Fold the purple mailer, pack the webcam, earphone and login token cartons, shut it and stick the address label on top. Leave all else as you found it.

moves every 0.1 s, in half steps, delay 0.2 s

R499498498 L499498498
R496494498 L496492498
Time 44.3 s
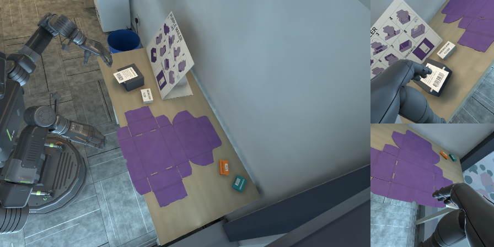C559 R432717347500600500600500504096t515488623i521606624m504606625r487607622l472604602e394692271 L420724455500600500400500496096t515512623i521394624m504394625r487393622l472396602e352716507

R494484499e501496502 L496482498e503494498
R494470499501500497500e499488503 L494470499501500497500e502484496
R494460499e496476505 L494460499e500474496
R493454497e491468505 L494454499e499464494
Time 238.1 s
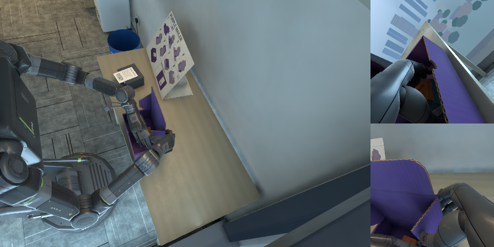C559 R503729365474567570594500535044t515515624i521574625m504574625r487574622l473576609e438736283 L477765380527596489469519593096t515512623i521395624m503395625r487394622l472396603e390727439

R511488472480508482500t500503501
R513490464478510476500t500502501
R515484463475512475500i500502500m500502500r500502500l500501500
R520450479469506479500
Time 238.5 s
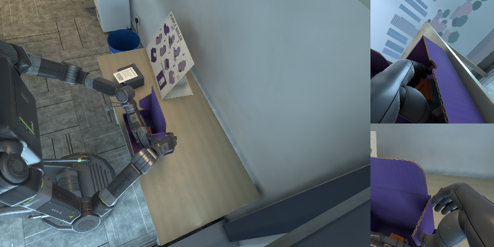C559 R505727359484578560595495532051t515513624i521579625m504579625r487579622l473582609e440734280 L477765380527596489469519593096t515512623i521395624m503395625r487394622l472396603e390727439

R524410501463500485500i500501500
R527390517460498489500
R525392525461496491500
R518402545469486488500
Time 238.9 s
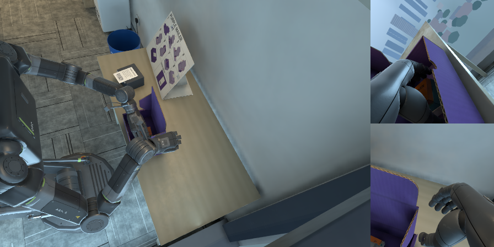C559 R509714354498591540595489530052t515514625i521580625m504580625r487581622l473583609e450727279 L477765380527596489469519593096t515512623i521395624m503395625r487394622l472396603e390727439

R512414570478476488500
R506432590484472486500
R504448601484474486500
R498472612480482487500
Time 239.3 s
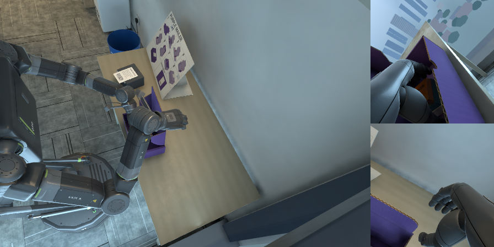C559 R512697362502597523591489541052t515514625i521580625m504580625r487581622l473583609e468709292 L478765380527596489469519593096t515512623i521395624m503395625r487394622l472396603e390727439

R497492610479494485500e518442571
R498502574485498488500e512458539
R502504527
hold
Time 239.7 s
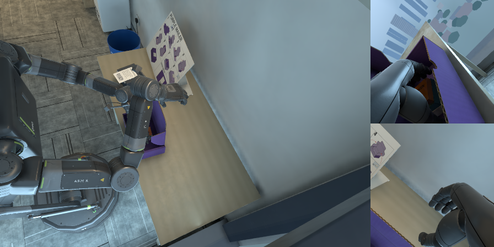C559 R512690385511599508583487554052t515514625i521580625m504580625r487581622l473583609e473697308 L477765380527596489469519593096t515512623i521395624m503395625r487394622l472396603e390727439

hold
hold
hold
hold
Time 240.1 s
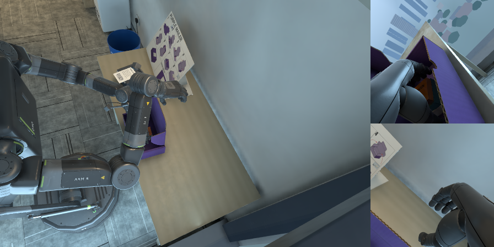C559 R512690386512599507583486554052t515514625i521580625m504580625r487581622l473583609e474695309 L477765380527596489469519593096t515512623i521395624m503395625r487394622l472396603e390727439

R507504503
R510506505
hold
hold
hold
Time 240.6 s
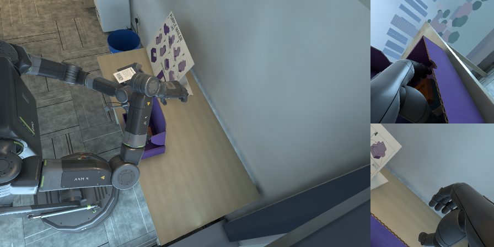C559 R513690386512599507583486554052t515514625i521580625m504580625r487581622l473583609e474695309 L477765380527596489469519593096t515512623i521395624m503395625r487394622l472396603e390727439

R503510528498502504500e505478511
R505520551495502508500e509462518
R502542541e507478503
R494560513499500503500e499516484
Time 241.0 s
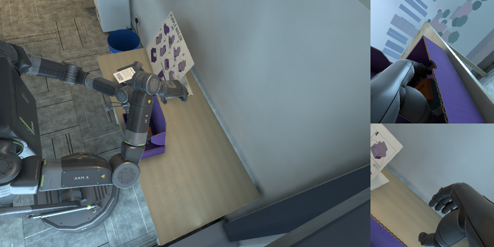C559 R512692390510599506583488554052t515514625i521580625m504580625r487581622l473583609e474693310 L477765380527596489469519593096t515512623i521395624m503395625r487394622l472396603e390727439

R475550490499500506500 Lt503489502
R455526481497500507500
R442510479
R442510479t500499499 L498530504
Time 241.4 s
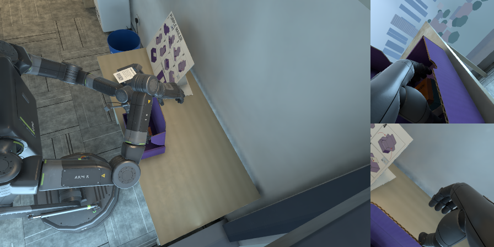C559 R509701391507600504584492554051t515514625i521580625m504580625r487581622l473583609e474693309 L478765380527596489469519593096t515512623i521395624m503395625r487394622l472396603e390727439

R442516479
R445522480
R449536482t501494500
R457546484t502490501
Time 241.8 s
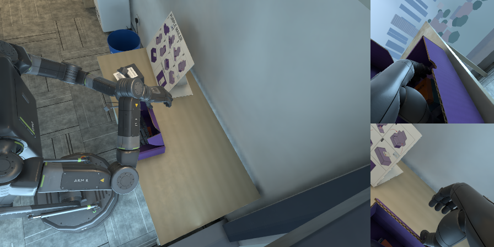C559 R496703387506600504584492554046t514519623i521580625m504580625r487581622l473583609e473698306 L477765380528595489469520593096t514512623i521395624m503395625r487394622l472396603e390728439

R470558490t502488501 Lt505490503
R482564494t502486502
R494548499t502485501 Lt506490503
Rt501489501
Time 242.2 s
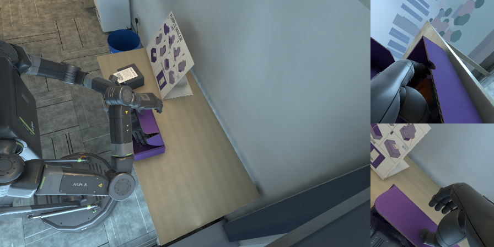C559 R488710384507600504584492554045t514521623i521580625m504580625r487581622l473583609e470705302 L477765380529595489468520593096t513512623i521395624m503395625r487394622l472396603e389728440

Lt505490502
Rt500499500r500498500l500499500 L499530503
Rt500510500i500496500m500498500r500494500l500495500
Rt500520498i500492499m500496499
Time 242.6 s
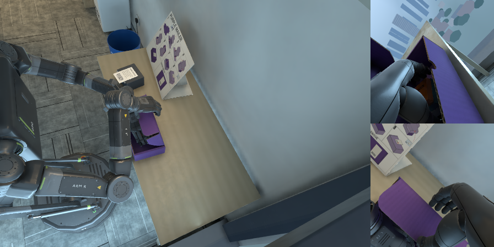C559 R487715383506600504584493554058t516507625i521581625m504580625r487581622l473583609e468708300 L477764380529595490469520593096t514512623i521395624m503395625r487394622l472396603e389728439

Rt501529496i500486499m500494499 Lt504489503i500502501m501502500r500502500l500501501
Rt501521497i500488499m500496499 L496514500t505492502i500499500m501499500r500499500l500499499
Rt501510499i500488499m500495500r500497500l500496500 L491496501t505492502l500499499
Rt500500501i500491499m500495500r500493500l500493500 L493480500m500498500
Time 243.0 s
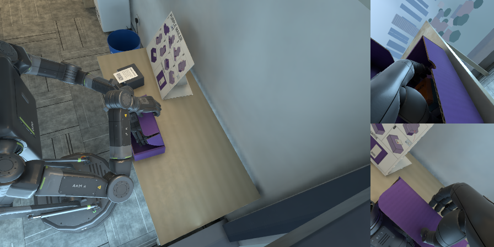C559 R487716384506600504584493554041t515522623i521579625m504577625r487575622l473578609e468708300 L477765380529595490469519593096t514511623i521395625m504395625r487395622l472397603e389728440

Rt500496501i500493499m500497500r500494500 L496468498t505493501i500501500m500501500r500502500l500502501
Rt499495501i500496500 L486456497492504502500t499503500i500499500m499500500r500501500
Rt499494501i500497500m500501501 L472444493492506502500t497505499i500501500m500503500r500502500l500503502
Rt499496501i500496500m500499501r500498500l500498500 L462440488492506502500t497507499i500497499m499500500r500499500l500501501
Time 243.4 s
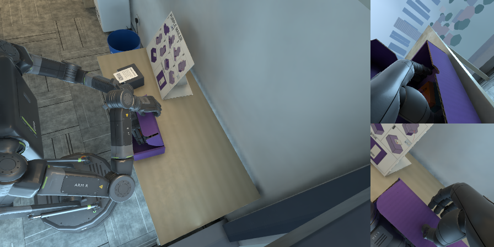C559 R488716384506600504584493554031t516528623i521574625m504572624r487569622l473571609e469708300 L476761380528595485470523592092t519503625i521398625m504395625r487395622l472397603e388728441

Rr500497500l500497500 L458442486493504504500t498504499m500499500l500499500
Rm500498500 L457446487t499503499m500499500l500498499
Ri500498500r500498500l500497500 L456448490i500498499r500501500
Rm500499500 L449466520498492501500t500501500i500497499m500499500r500499500l500498499
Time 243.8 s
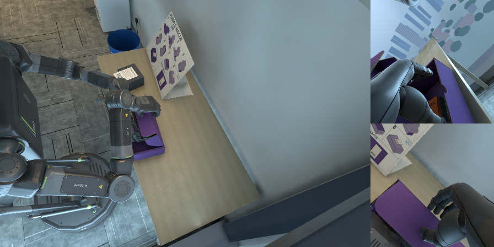C559 R487716384506600504584493554034t516523624i521572625m504571625r487567622l473569609e469708300 L469750378526594480472527592096t516510624i521398625m504395625r487394622l472398604e386726444

L439488561497480499500t500501500
Rt499500500 L433504590497472499500t500501500
L434506595496472500500
L443504591495464503500
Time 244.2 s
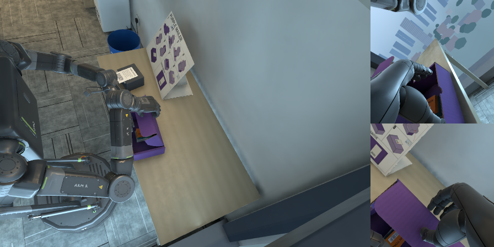C559 R487716384505600504584493554033t516522624i521571626m504570625r487565622l473567609e468708300 L457743385528594481464528589096t515512623i521395625m504394625r487393622l472396602e375724451

L459502582491456505500
R501502497 L471502579489448509500
L481502575486446511500
L505502572487452510500
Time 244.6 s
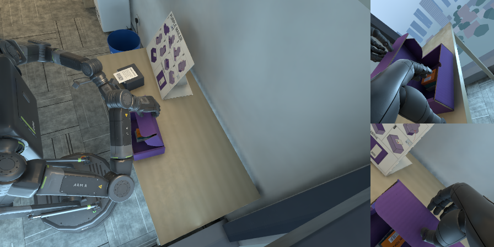C559 R487716384506600504584493554033t515522624i521571626m504570625r487565622l473567609e468708300 L447744404530594484440532573096t515512623i521394624m504394625r487393622l472395602e352718461

L530502568491464508500
L564502562494478506500
L592502554498492504500e576526491
L603506545498512501500e600524488
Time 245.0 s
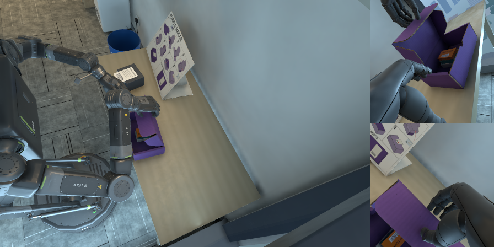C559 R487716384506600503584493554033t515522624i521571626m504570625r487565622l473567609e468708300 L448745418529595485420532550096t515512623i521394624m504394625r487393622l472395602e342714462

L602510536498530497500e611514486
L600512532497540495500e622508481
L601514527497544495500
L595516502499544494500
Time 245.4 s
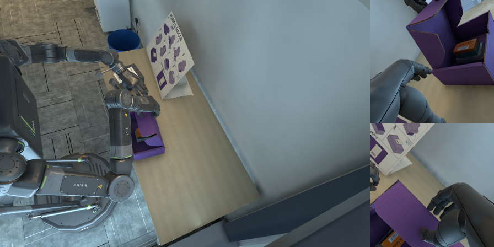C559 R487716384506600503584493554034t515522624i521571626m504570625r487565622l473567609e468708300 L467747428527595481422533554096t515512623i521394624m504394625r487393622l472395602e361718460

L589518469499542494500
L573520439500540496500
L561518420501536497500
L553520414502534499500
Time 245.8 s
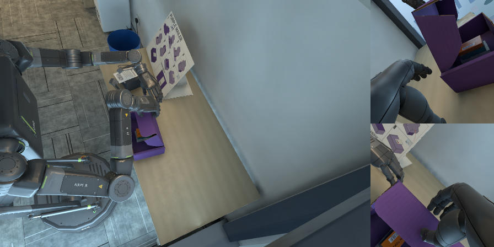C559 R487716384506600503584494554034t515522624i521570625m504570625r487565622l473567609e468708300 L490750426522593469448538576096t515512623i521394624m504394625r487393622l472395602e390717452

L547522412502532499500
L536528410501522497500
L523534411
Rt499500500 L509528438
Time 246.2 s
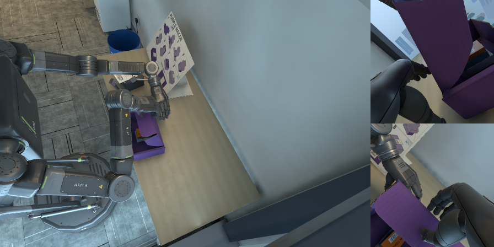C559 R487716384506600504584493554034t516522624i521570625m504570625r487565622l473567609e468708300 L500755408515592465469538587096t515512623i521394624m504394625r487393622l472395602e412710437

L502512473
L498500497500500500500
L498498501
hold
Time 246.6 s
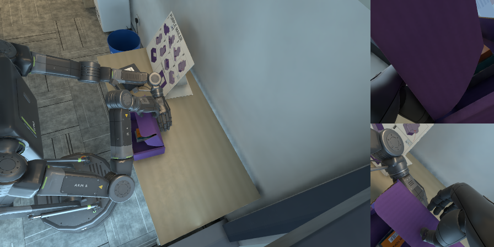C559 R487716384506600504584493554033t516522624i521571625m504570625r487565622l473567609e468708300 L502760397514592465470538588096t515512623i521394624m504394625r487393622l472395602e417711429

hold
R498498497507500489500 L498494497506500499500
R494494494515502474500 L496490493511502495500
R490494492520502467500r500499500e490518461 L494492494510502496500
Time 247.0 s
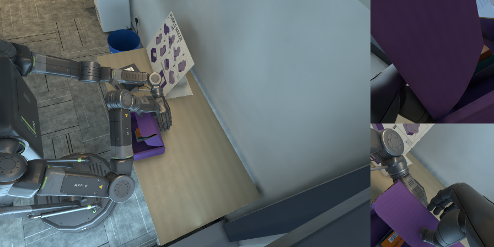C559 R487716384506600504584493554034t516522624i521571625m504570625r487565622l473567609e468708300 L503760397514593465471538588096t515512623i521394624m504394625r487393622l472395602e417711429

R490494492520502467500t499492500i500510500m500510500r500516500l500516500e489518460 L495496496
R491496494521500469500t499495500i500506500m500506500r500511500l500511500
R494498494521500469500t499489500i500508500m500508500r500511500l500513499
R495500496512500478500t499491500r500505500
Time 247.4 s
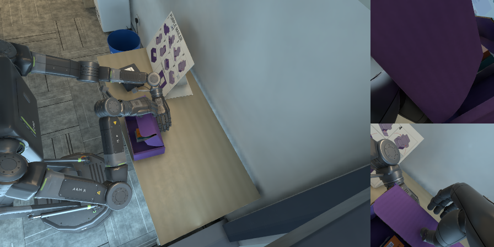C559 R486714383528595517580468550040t516520624i521575626m504575625r487573622l473575610e467711294 L502759397516594470472534590096t515512623i521394624m504394625r487393622l472395602e415712430

R498500497t499490500
R502500499
R498498501500500500500
Rt498495501
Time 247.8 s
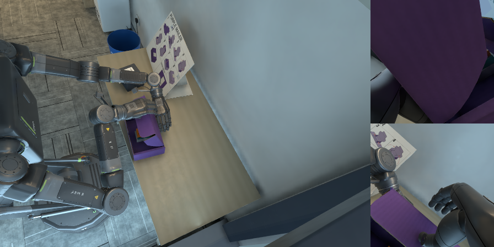C559 R486713383539589524575455547052t516513624i521580625m504580625r487580622l473583609e464714289 L502759397516594470472534590096t515512623i521394624m504394625r487393622l472395602e416712430

Rt499496501
hold
Rt499498500
Rt499499500
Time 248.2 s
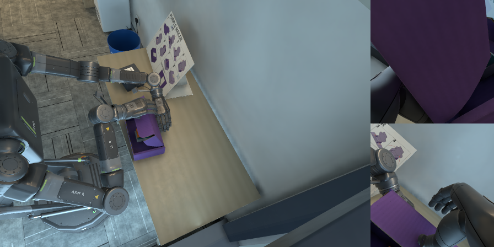C559 R485713383538589524576455547055t515510625i521580625m504580625r487581622l473583609e464714289 L502759397516594470472534590096t515512623i521394624m504394625r487393622l472395602e416712430

R499502494512502481500t499500500
R495502489527504455500
R490506487527504453500t499500500
R487510490518502468500
R488518496505500490500t498499499
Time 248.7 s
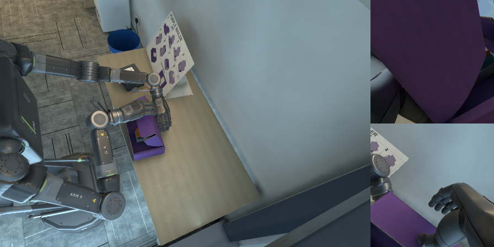C559 R485713382554577533566437540052t515513625i521580625m504580625r487581622l473583609e461718285 L502759397516594470472534590096t515512623i521394624m504394625r487393622l472395602e415712430

R489528497494500509500e498502497
R494530499485500521500t499496500e508494509
R498530501482500528500e510492517
R501532502479500531500t499493501e511492521
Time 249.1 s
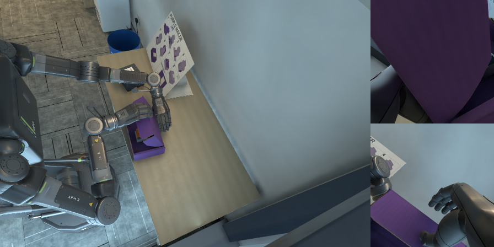C559 R482716381557575534564434538048t515517624i521580625m504580625r487581622l473583609e457721281 L502759397516594470472534590096t515512623i521394624m504394625r487393622l472395602e416712430

R502532503479500531500t500494500e512492523
R502530503479500531500e512492523
R501532502481500530500e510492524
R498532501486500523500t501500500e503498512
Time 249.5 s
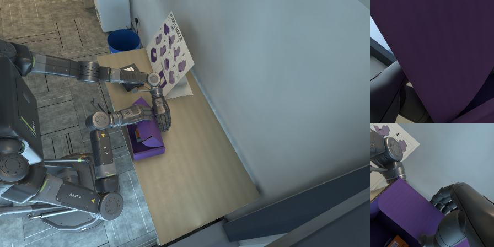C559 R482722381541588524575453545054t514511624i521581626m504580625r487581622l473583609e459720285 L502759397516594470472534590096t515512623i521394624m504394625r487393622l472395602e416712430

R494534499e492508498
R489536497501500497500t501502501e483516484
R487540494505500490500t501503501e478522476
R487540494510500487500e475524471
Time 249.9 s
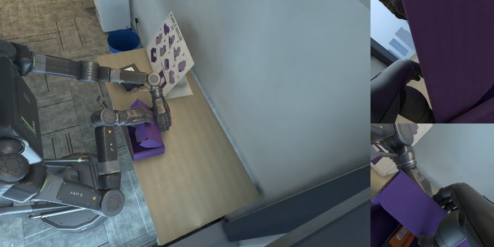C559 R481731381525596515582471549056t514509624i521581626m504580625r487581622l473583609e460719288 L502759397516594470472534590096t515512623i521394624m504394625r487393622l472395602e416712430

R490540495511500484500t501504500e472522470
R492530498t500505500
R496514498503500493500
Rt500505500i499498500
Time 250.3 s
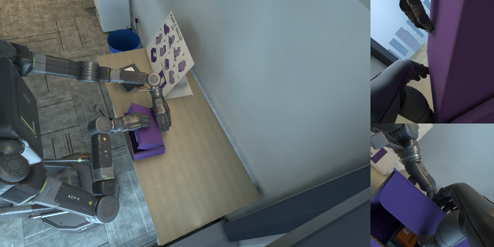C559 R479738380534592520579461547055t515510625i521581625m504580625r487581622l473583609e455724283 L502759397516594470472534590096t515512623i521394624m504394625r487393622l472395602e416712430

Rt501506500
Li501500500
R498504501502500496500
R492510502508500486500t501506499
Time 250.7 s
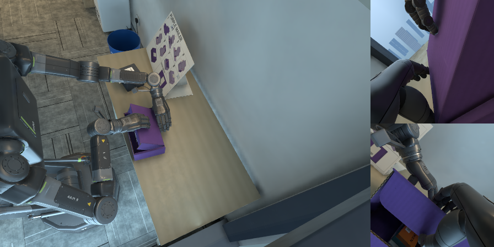C559 R478739380535592520579460547054t515511625i521581625m504580625r487581622l473583609e454724282 L502759397516594470472534590096t515512623i521394624m504394625r487393622l472395602e416712430

R485518502513502480500t501506499i500497500
R481520500512500481500 Li501498499
R480518498506500491500
R483516499495500508500
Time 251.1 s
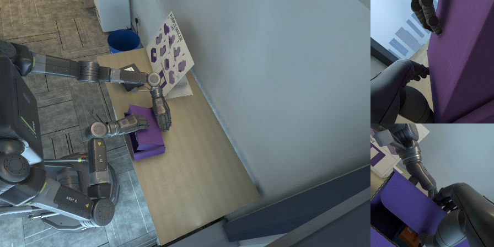C559 R477742380543587525575450544053t514513624i520582625m504581625r487581622l473583609e451727280 L502759396516594470472534590096t515512623i521396625m504394625r487393622l472395602e416712430

R486512499488500519500t501505500i501494500 Li500496499
R489506502485498526500i501494499 Li500495498
R489506497483498527500t500503500i501496499m500500499r500502500l500502500e519488519 Li500495498
R488506488486498523500t499502500 Li500499500
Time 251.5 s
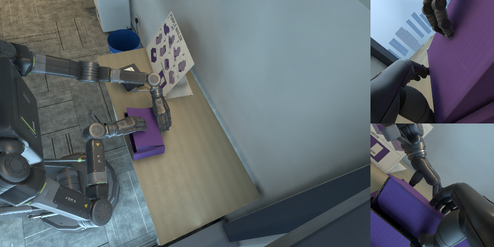C559 R474745379537590522578457545054t516513624i521583626m504583626r487581622l473583609e449728280 L502759397516594470472534590096t515512623i521395625m504394625r487393622l472395602e416712430

R487508480489500516500t499500500i501498500m500500499r500504500
R489508474491500515500i500497500m500499500l500502500 Li500502501
R490512476493500511500t499498500i500499500m500501500r500504500
R490518483498500504500t499496500r500502500l500502500
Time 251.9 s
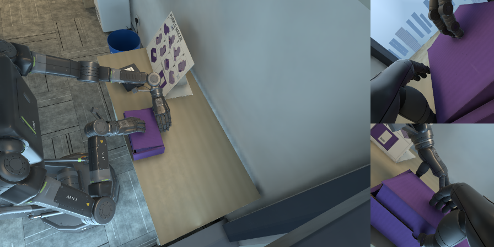C559 R472746378524596515582472549057t516512624i522583625m504585625r487583622l473585609e451727282 L502759397516594470472534590096t515512623i521393624m504394625r487393622l472395602e416712430

R487524490502500496500t500495500i500501501r500502500l500502500
R484528493505500492500t500496500i499502501m500501501r500502500l500500501
R485524495505500492500i499502501
R491514496l500501500
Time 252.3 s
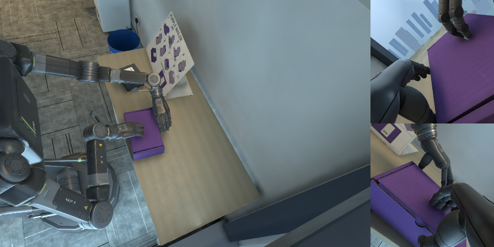C559 R469751374522597513583475549063t515508624i522585625m504587625r487587622l473589609e450727279 L502759397516594470472534590096t515512623i521394624m504394625r487393622l472395602e415712430

R494508499t500499500i500501500
Ri500500499m501496500
hold
Rm501495500
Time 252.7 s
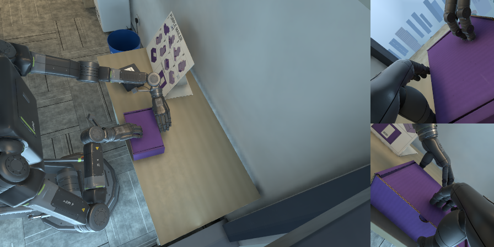C559 R468752373525596515582470549067t515507624i521587626m503591625r487588622l473589609e447729276 L502759397516594470472534590096t515512623i521394624m504394625r487393622l472395602e416712430

Rm501494501
Rt500498500i500502500m501496501r500502500l500502499
R498500501t500497500i500503500
R500494500 L498496501
R500484500l499503499 L504470514498500501500
R498472501t500501500i500499500r500499500l499503499e514490508 L513434532
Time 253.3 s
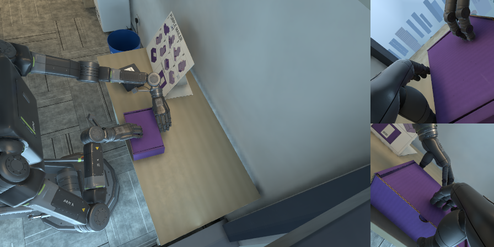C559 R468752373525596515582470549069t515506624i521588625m504591625r487589622l473589609e447729277 L502759396516594470472534590096t515512623i521394624m504394625r487393622l472395602e416712430

R499452503m500500499 L510402543
R498438501t500501500i500498500l499501500 L498394543
R498430501t500502500i500497500m499500499r500499500 L490424530500502500500
R500428500t500501500i500499500m499500500 L492462514
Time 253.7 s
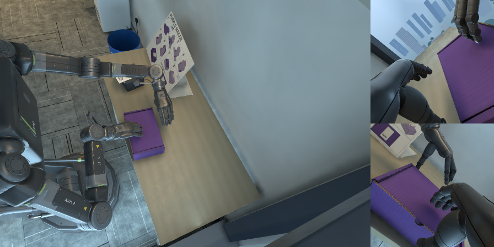C559 R468747373524596515583472549069t515504624i521589625m505587626r487589622l473589609e450727278 L504747402515594469472534590096t515512623i521394624m504394625r487393622l472395602e417707433

R500448500t500501500
hold
R499494498
hold
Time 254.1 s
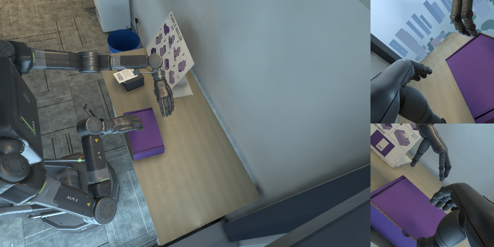C559 R468734373524596515583472549067t515506624i521587625m504587625r487588622l472590609e453725283 L503737406515594469473534590096t515512623i521394624m504394625r487393622l472395602e417704437

hold
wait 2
R497496499
R493494497
hold
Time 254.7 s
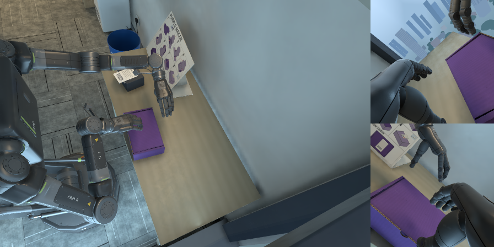C559 R469734373524596515583472549067t515506624i521588625m504587625r487588622l472590609e453725283 L503738406515594469473534590096t515512623i521394624m504394625r487393622l472395602e417704437

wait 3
Lr500501500
Li501500500m501500500r500519501l500506503
Li502500500m502500500r501549490l503533507
Lr503562461l506560489
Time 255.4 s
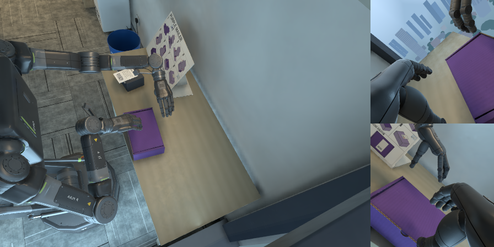C559 R468733373524596515583472549067t515506624i521588625m504587625r487588622l472590609e453725283 L503738406515594469473534590096t515512623i521394624m504394625r487393622l472395602e417704437

Lr503543449l506557461
Lm501500500r502517461l506530454
Ll501506472
Lr500500497l499497490
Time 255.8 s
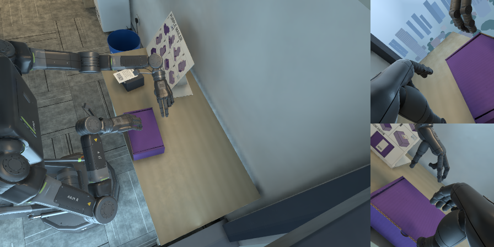C559 R468733373524596515583472549067t515506624i521588625m504587625r487588622l472590609e453725283 L503738406515594469473534590096t515512623i523396625m506394625r490458586l478456591e417704437

R503498498 L496496500t500498501i500502501m500502500r500499495l500498495
R536502485e513482471 L482472509498496501500t500493501i500507500m500508500
R575506470e519468444 L464448518497492502500t500489501i500511500m500512500
R597506459e516462431 L456456520496474505500t500488501i501510500m500512500
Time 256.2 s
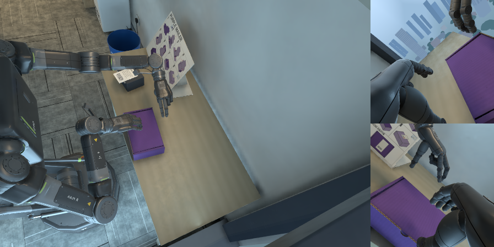C559 R468733373524596515583472549067t515506624i521588625m504587625r487588622l472590609e454725283 L503737406515594469473534590096t515512623i523397625m506394625r490460569l479461561e417704437

R600506460e511464437 L455484518496454505500t500488500i501511500m500512500
R600506460e509464445 L450502519496444505500t500488500i500512500m500512500
R601508459e508466453 L447506521498442504500t500488500i500511500m500512500
R601508459e508468460 L443506521498442504500t500488500i500511500m500512500
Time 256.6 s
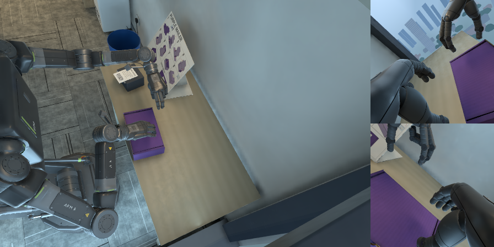C559 R486735366524596514583472549067t515506624i521588625m504587625r487588622l472590609e457718270 L496730410518594470456535583073t515498625i524410626m506409625r490460566l479461559e404710447

R601508459e507470470 L438508522497442502500t500489500i500512500m500512500
R600506460e508472479 L435512524495444503500t500491500i500506500m500510500
R601506459e509474485 L431514526496442505500t500493500i500505500m500505500
R601506461e512476493 L434514526496442505500t500497500m500503500
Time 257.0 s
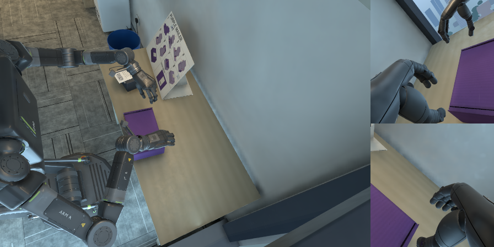C559 R505737358524596514583472549067t515506624i521588625m504587625r487588622l472590609e459711262 L486732415526594477428534560047t515485625i524423626m506422625r490460566l479461559e382718455

R595508463e513478499 L436512525498442504500t500500499
R561504474 L437514527498442504500t500494499i499505499m500504499r500500499l500500499
R523500488 L440514528498442504500t500498500i500501500m500501500r500501500l500501500
L443516526498442504500m500499500r500500501
